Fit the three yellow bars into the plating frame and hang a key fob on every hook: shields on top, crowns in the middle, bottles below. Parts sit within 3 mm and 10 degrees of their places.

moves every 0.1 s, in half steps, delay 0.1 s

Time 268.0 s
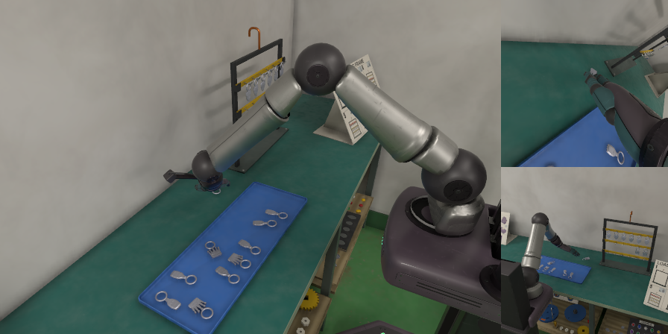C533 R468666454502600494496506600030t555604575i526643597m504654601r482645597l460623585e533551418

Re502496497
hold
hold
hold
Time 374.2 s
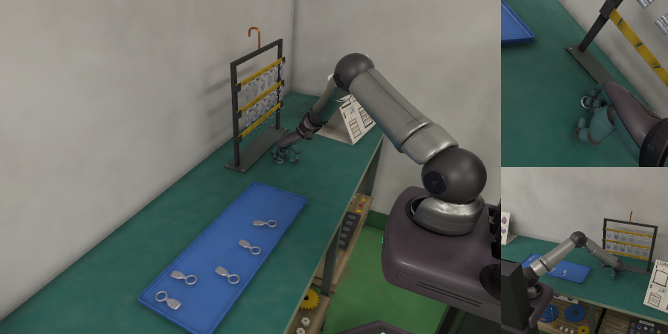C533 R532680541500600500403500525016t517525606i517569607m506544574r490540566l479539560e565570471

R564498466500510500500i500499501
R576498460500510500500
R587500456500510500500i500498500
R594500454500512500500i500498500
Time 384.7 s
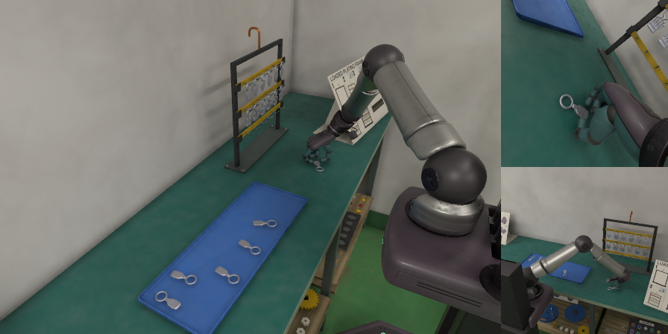C533 R561678537499600507401500488015t518525606i517568608m506543574r490540566l479539560e585566476

hold
hold
Rt500505501i500496501
hold
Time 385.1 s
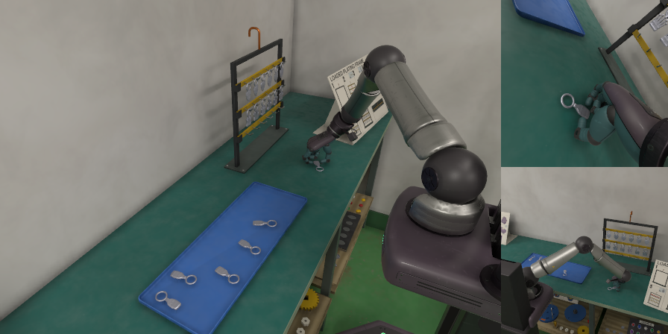C533 R561680537499600507401500489015t518526606i517568607m506543574r490540566l479539560e586567477

R501504498t500504500i500496501
Ri501495500
Rt500502499
Rt500497500i500498500
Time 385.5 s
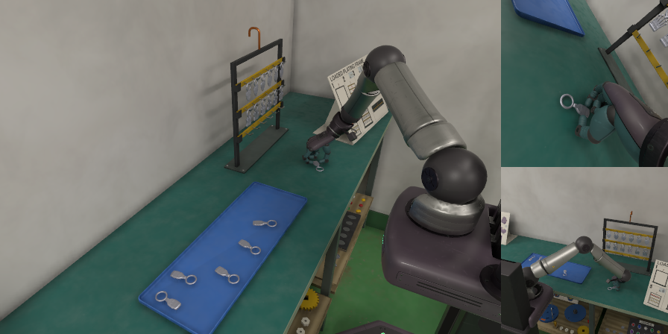C533 R560680537499600507401500488009t518530606i518565607m506543574r490540566l479539560e586567477

Rt500501499i500498499m501500499r500500499l500500499
Rt501505498i501494498m501500497r500500497l500500498
Rt501508497i502492497l500500497
Ri501492497m500500497r500500497
Rt500508497i501491497m500500497r500500497l501500497
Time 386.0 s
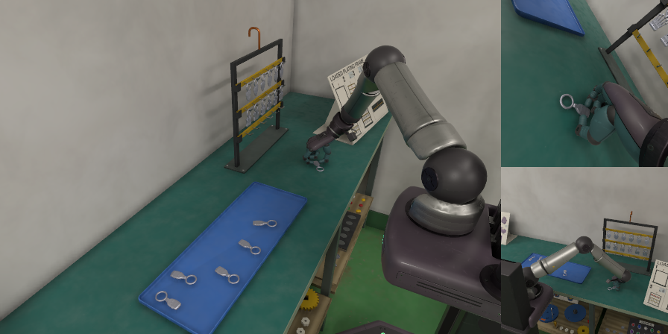C533 R561680537499600507401500489008t518531606i518564607m507543572r490540564l479539558e586567477

Rm500500497r500500497
R502502497m500500497r500500497l501501498
Rm500500497r500500497l500500498
hold
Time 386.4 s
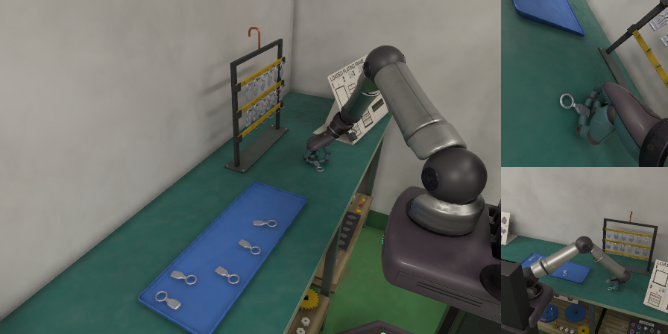C533 R561680537499600507401500489007t518531606i518564607m507543568r491540561l479539555e586567477

Rm500500497r500501497l500500498
hold
R502496497500502500500
R501482498499504502500m500501498r499501499l500501499
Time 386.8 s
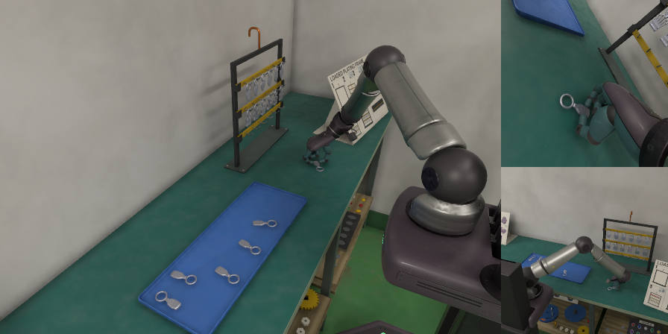C533 R561680537499600507401500489007t518531606i518564607m507544564r491541557l479540552e586567477

R500468500492514507500
R496454505485530513500
R495450509475546519500m500501500r500502499l500501499
R493452515470558525500
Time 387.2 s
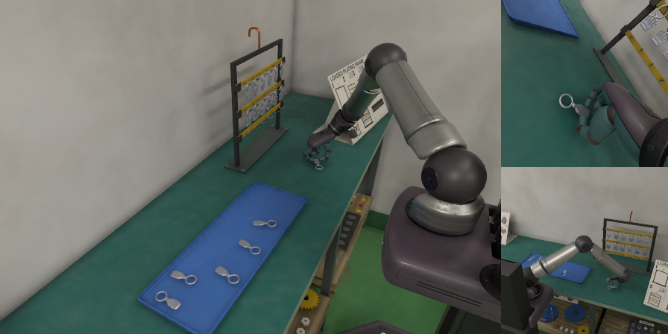C533 R560676537496600503400496495008t518531606i518563607m507545563r490541556l479541551e587565476

R491456518468564528500
R490460523465568531500
R489464524464568533500e533494500
R490468530466568534500e534496501
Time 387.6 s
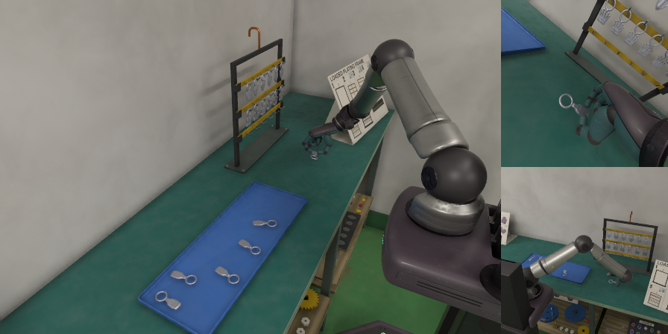C533 R558669539480598490406484531008t517531606i518563607m507545563r490543556l478541551e590563476

R487470533467568535500e533496500
R487472536467568535500e529498502
R487474540468568538500
R487476546469566540500
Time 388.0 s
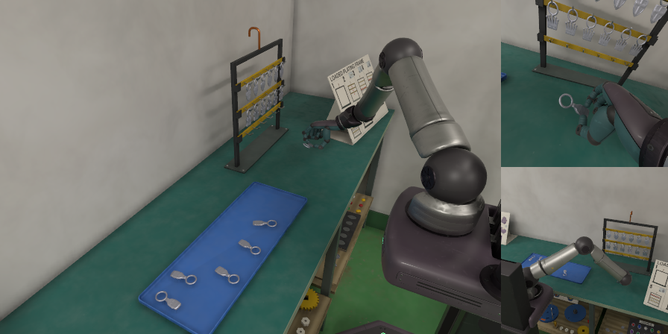C533 R555664545456588483429478567008t517531606i518563607m507545563r490543556l478541551e596562476

R485478552471566541500
R483482558471566544500
R480482565474564546500
R479484572478564548500
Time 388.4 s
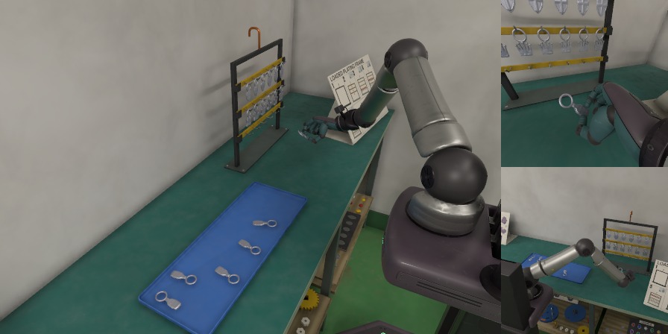C533 R552659553432573490465480591008t517531606i518563607m507545563r490543556l478541551e599563477

R479486582482564549500
R476490590485564552500
R471492596491562554500
R467494601494560556500
